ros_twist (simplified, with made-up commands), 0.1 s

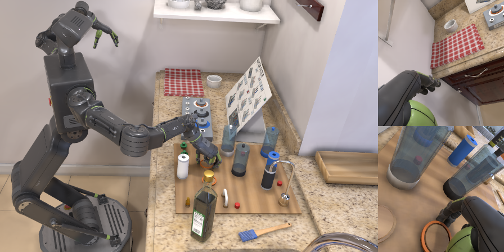R 499 -419 23, 1 1 -100, 81 -59 0, 53, tips 15 11 124, 24 80 125, 6 79 125, -10 41 62, -21 40 56. L 260 403 251, 0 -1 -100, -100 0 0, 96, tips 15 12 123, 21 -106 124, 4 -106 125, -13 -107 122, -28 -104 102. Base. Camera -95 -1439 1022, 36 74 -57, 92 -39 7

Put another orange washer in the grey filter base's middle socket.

right_twist: {linear: {x: 0.000, y: 0.007, z: 0.041}, angular: {x: 0.00, y: 0.00, z: 0.00}}
right_gripper: {position: 0.038}
right_thumb: {thumb_x: 0.000, thumb_y: 0.000, thumb_z: 0.000}
right_index: {index_x: 0.000, index_y: 0.000, index_z: 0.000}
right_middle: {middle_x: 0.000, middle_y: 0.000, middle_z: 0.000}
right_ring: {ring_x: 0.000, ring_y: 0.000, ring_z: 0.000}
right_little: {little_x: 0.000, little_y: 0.000, little_z: 0.000}
left_twist: {linear: {x: 0.000, y: 0.000, z: 0.000}, angular: {x: 0.00, y: 0.00, z: 0.00}}
left_gripper: {position: 0.096}
left_thumb: {thumb_x: 0.000, thumb_y: 0.000, thumb_z: 0.000}
left_index: {index_x: 0.000, index_y: 0.000, index_z: 0.000}
left_middle: {middle_x: 0.000, middle_y: 0.000, middle_z: 0.000}
left_ring: {ring_x: 0.000, ring_y: 0.000, ring_z: 0.000}
left_little: {little_x: 0.000, little_y: 0.000, little_z: 0.000}
cmd_vel: {linear: {x: 0.000, y: 0.000}, angular: {z: 0.00}}
